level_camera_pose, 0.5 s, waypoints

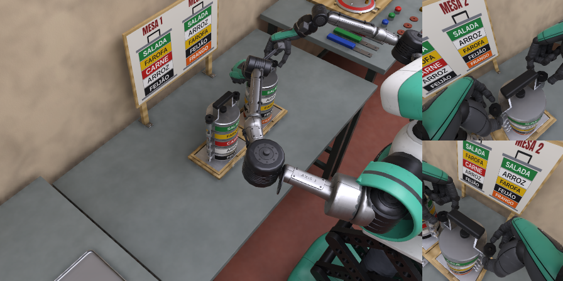R 230 962 1184, -16 94 -31, -88 0 47, 18, tips 15 24 124, 15 70 125, 6 44 75, -10 40 66, -21 39 60. L 139 961 1076, 27 94 21, 61 0 -79, 19, tips 15 -23 124, 15 -70 125, 7 -44 74, -10 -40 66, -21 -39 60. Base. Camera 1201, 0 76 65, 100 0 0
R558741546484594469412500547018t500500500i500500500m500500500r500500500l500500500 L535740519527594521561500421019t500500500i500500500m500500500r500500500l500500500 B500500500

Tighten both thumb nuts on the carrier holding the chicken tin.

R557741546500594465400499498018t501500500r500499499l500500499 L535741518513594532593500463019t500499500
